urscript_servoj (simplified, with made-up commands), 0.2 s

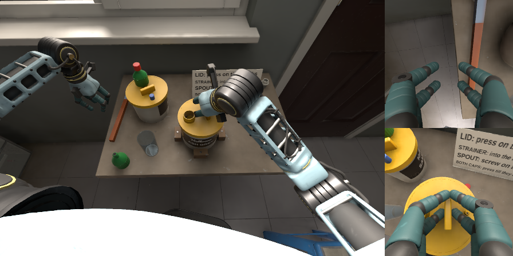R joints 38 9 -51 116 23 -98 123, 460 48 160, 48 31 -82, 50 -86 -3, 0, tips 19 -5 131, 19 8 131, -19 11 132, -19 -13 131. L joints 30 71 -32 93 -106 89 -72, 448 452 74, 1 0 -100, 9 -100 0, 30, tips 19 23 131, 19 -24 131, -19 -23 131, -19 23 131. Torso joints 604. Base. Camera 120 17 579, 51 11 -85, 21 -98 0
right: servoj([0.6595, 0.1579, -0.8899, 2.0195, 0.3942, -1.7053, 2.1540])
right: rq_move(255)
right: set_thumb([0.019, -0.005, 0.131])
right: set_index([0.019, 0.008, 0.131])
right: set_middle([-0.019, 0.011, 0.132])
right: set_ring([-0.019, -0.013, 0.131])
left: servoj([0.5181, 1.2432, -0.5593, 1.6211, -1.8554, 1.5591, -1.2568])
left: rq_move(186)
left: set_thumb([0.019, 0.023, 0.131])
left: set_index([0.019, -0.024, 0.131])
left: set_middle([-0.019, -0.023, 0.131])
left: set_ring([-0.019, 0.023, 0.131])
set_torso([0.604])
set_base([0.000, 0.000, 0.0000])

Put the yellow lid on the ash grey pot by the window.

right: servoj([0.6383, 0.1702, -0.8984, 2.0139, 0.3826, -1.6754, 2.1506])
right: set_thumb([0.019, -0.003, 0.130])
right: set_index([0.019, 0.005, 0.129])
right: set_middle([-0.019, 0.005, 0.129])
right: set_ring([-0.019, -0.007, 0.129])
left: set_thumb([0.019, 0.024, 0.131])
left: set_index([0.019, -0.023, 0.131])
